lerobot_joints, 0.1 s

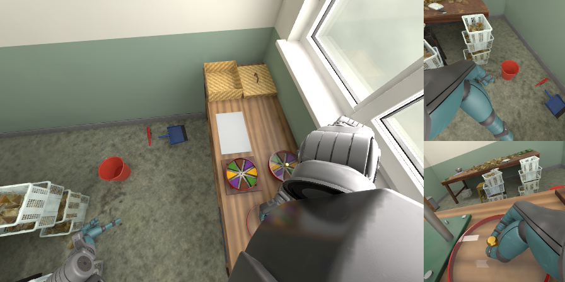R joints -36 54 -61 89 7 31 46, -80 -151 26, -38 66 -65, 87 50 0, 7, tips 15 31 124, 16 63 125, 6 44 70, -10 40 62. L joints 4 18 -10 107 20 -72 63, 537 195 230, 9 -58 -81, -81 -52 29, 96, tips 15 12 123, 21 -106 124, 4 -106 125, -13 -107 122. Torso joints 547. Base. Camera 192 -52 910, 22 -37 -90, -86 -52 0
{"right_j1.pos": -35.9, "right_j2.pos": 53.7, "right_j3.pos": -60.9, "right_j4.pos": 89.3, "right_j5.pos": 7.4, "right_j6.pos": 30.6, "right_j7.pos": 45.9, "right_grip.pos": 7, "right_thumb_x.pos": 15.1, "right_thumb_y.pos": 31.4, "right_thumb_z.pos": 123.7, "right_index_x.pos": 16.0, "right_index_y.pos": 62.7, "right_index_z.pos": 124.9, "right_middle_x.pos": 5.9, "right_middle_y.pos": 43.7, "right_middle_z.pos": 70.4, "right_ring_x.pos": -10.3, "right_ring_y.pos": 40.2, "right_ring_z.pos": 62.0, "left_j1.pos": 4.0, "left_j2.pos": 18.3, "left_j3.pos": -10.0, "left_j4.pos": 107.3, "left_j5.pos": 19.8, "left_j6.pos": -71.9, "left_j7.pos": 63.2, "left_grip.pos": 100, "left_thumb_x.pos": 15.0, "left_thumb_y.pos": 12.0, "left_thumb_z.pos": 123.1, "left_index_x.pos": 21.1, "left_index_y.pos": -105.6, "left_index_z.pos": 124.2, "left_middle_x.pos": 4.0, "left_middle_y.pos": -106.2, "left_middle_z.pos": 125.3, "left_ring_x.pos": -12.6, "left_ring_y.pos": -106.9, "left_ring_z.pos": 121.5, "t1.pos": 547.2, "forward.pos": 0.0, "left.pos": 0.0, "turn_left.pos": 0.0}

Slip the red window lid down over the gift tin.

{"right_j1.pos": -37.6, "right_j2.pos": 55.3, "right_j3.pos": -59.7, "right_j4.pos": 92.1, "right_j5.pos": 8.3, "right_j6.pos": 29.8, "right_j7.pos": 44.9, "right_grip.pos": 0, "right_thumb_x.pos": 16.2, "right_thumb_y.pos": 44.3, "right_thumb_z.pos": 120.0, "right_index_x.pos": 17.5, "right_index_y.pos": 51.4, "right_index_z.pos": 121.3, "right_middle_x.pos": 5.9, "right_middle_y.pos": 43.7, "right_middle_z.pos": 68.2, "right_ring_x.pos": -10.3, "right_ring_y.pos": 40.7, "right_ring_z.pos": 59.4, "left_j1.pos": 4.0, "left_j2.pos": 18.3, "left_j3.pos": -10.1, "left_j4.pos": 107.3, "left_j5.pos": 19.8, "left_j6.pos": -71.9, "left_j7.pos": 63.2, "left_grip.pos": 100, "left_thumb_x.pos": 15.0, "left_thumb_y.pos": 12.0, "left_thumb_z.pos": 123.1, "left_index_x.pos": 21.1, "left_index_y.pos": -105.6, "left_index_z.pos": 124.2, "left_middle_x.pos": 4.0, "left_middle_y.pos": -106.2, "left_middle_z.pos": 125.3, "left_ring_x.pos": -12.6, "left_ring_y.pos": -106.9, "left_ring_z.pos": 121.5, "t1.pos": 547.3, "forward.pos": 0.0, "left.pos": 0.0, "turn_left.pos": 0.0}
